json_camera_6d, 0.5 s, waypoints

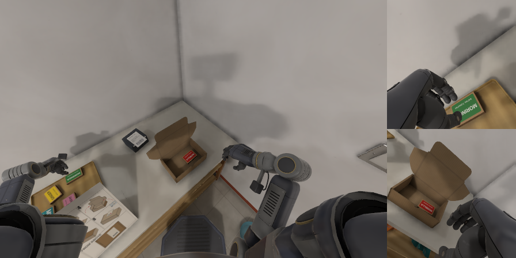R 160 145 558, -11 53 84, -66 -67 33, 39, tips 15 20 125, 21 73 126, 4 74 126, -13 74 122, -27 76 109. L -678 219 681, -1 64 77, 67 57 -47, 21, tips 15 -30 124, 21 -64 125, 4 -68 126, -12 -65 122, -27 -69 109. Base. Camera 775, 0 -64 -77
{"right": {"position": [0.160, 0.145, 0.558], "rotation": [-0.745, 0.517, -0.422, -0.658, -0.674, 0.335], "gripper": 0.039, "thumb": [0.015, 0.020, 0.125], "index": [0.021, 0.073, 0.126], "middle": [0.004, 0.074, 0.126], "ring": [-0.013, 0.074, 0.122], "little": [-0.027, 0.076, 0.109]}, "left": {"position": [-0.678, 0.219, 0.681], "rotation": [0.739, -0.516, 0.434, 0.674, 0.572, -0.467], "gripper": 0.021, "thumb": [0.015, -0.030, 0.124], "index": [0.021, -0.064, 0.125], "middle": [0.004, -0.068, 0.126], "ring": [-0.012, -0.065, 0.122], "little": [-0.027, -0.069, 0.109]}, "base": [0.000, 0.000, 0.000]}

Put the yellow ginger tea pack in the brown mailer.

{"right": {"position": [0.160, 0.145, 0.558], "rotation": [-0.745, 0.517, -0.422, -0.658, -0.674, 0.335], "gripper": 0.038, "thumb": [0.015, 0.020, 0.125], "index": [0.021, 0.073, 0.126], "middle": [0.004, 0.074, 0.126], "ring": [-0.013, 0.074, 0.122], "little": [-0.027, 0.076, 0.109]}, "left": {"position": [-0.678, 0.219, 0.682], "rotation": [0.739, -0.516, 0.433, 0.674, 0.572, -0.468], "gripper": 0.004, "thumb": [0.015, -0.037, 0.124], "index": [0.021, -0.055, 0.125], "middle": [0.004, -0.056, 0.126], "ring": [-0.012, -0.053, 0.122], "little": [-0.027, -0.057, 0.110]}, "base": [0.000, 0.000, 0.000]}
